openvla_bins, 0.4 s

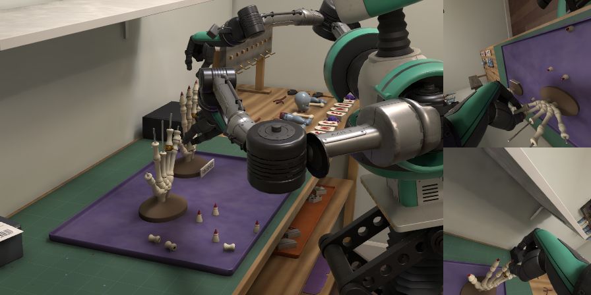R -70 -202 1719, -31 79 53, -67 -58 47, 11, tips 15 29 124, 15 65 125, 6 44 74, -10 40 66, -21 39 60. L -70 -16 1504, -69 49 53, -65 -9 -76, 1, tips 15 -35 124, 16 -56 126, 7 -45 63, -10 -42 56, -22 -41 51. Base. Camera 644, 3 -95 -31

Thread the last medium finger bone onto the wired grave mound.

128 128 128 128 128 128 28 128 128 128 128 128 128 128 128 128 128 128 128 128 128 128 119 100 132 166 87 149 0 128 128 128 128 128 128 128 128 128 128 128 128 128 128 128 128 128 128
